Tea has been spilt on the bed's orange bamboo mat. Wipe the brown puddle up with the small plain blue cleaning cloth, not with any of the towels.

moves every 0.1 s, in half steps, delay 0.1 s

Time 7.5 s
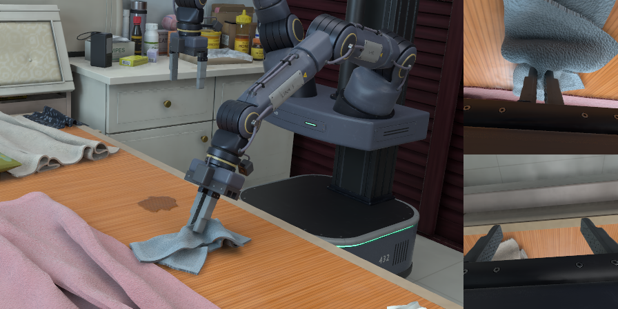C516 R479580695500600500565500424110e508475751 L494621552469589468571499430009e562534620

L469452565504516496500
L464470577506516494500
L461490582506516494500
L463514581506516494500
L467532571504516496500
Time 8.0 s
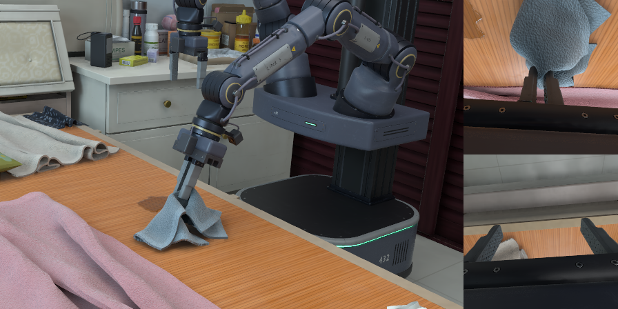C516 R479580695500600500565500424110e508475751 L485614571469592476560500420009e559522626

L472546560504516496500
L481548545504514496500
L489540528503510497500
L493530518501506499500
L497516509
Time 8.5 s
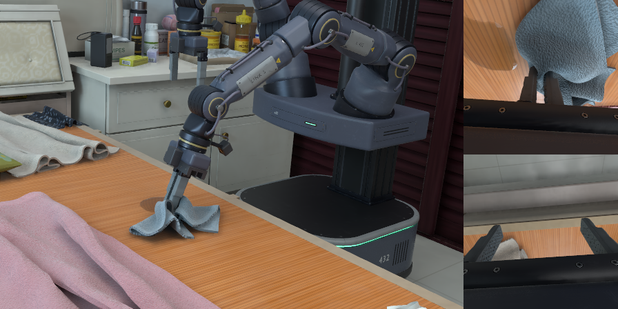C516 R479580695500600500565500424110e508475751 L479625584471594483551500414009e553527629

hold
hold
hold
hold
hold
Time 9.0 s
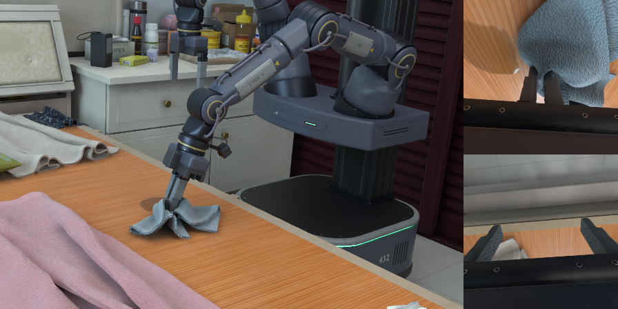C516 R479580695500600500565500424110e508475751 L479626584471594483551500414009e552529629

hold
L500502506
L497502511
L490502518
L483500528
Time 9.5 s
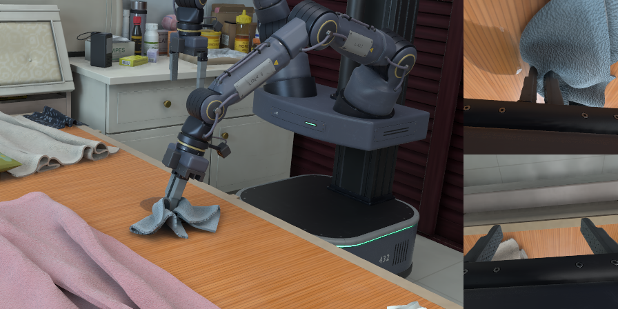C516 R479580695500600500565500424110e508475751 L478626585471594483551500414009e552528630

L481502537
L478502543
L472502548
L471502550
L472502551
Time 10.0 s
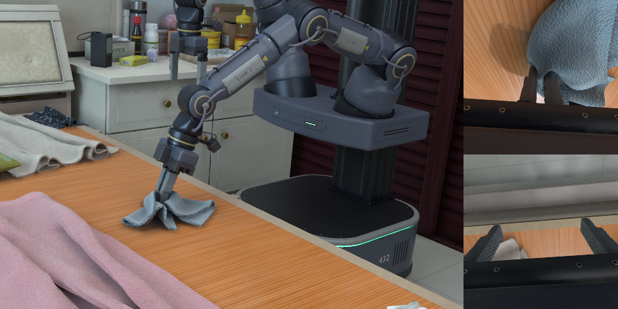C516 R479580695500600500565500424110e508475751 L472627596471594482551500414009e548527635

L472502551
L472502551
L472502551
L474502550
L472502551
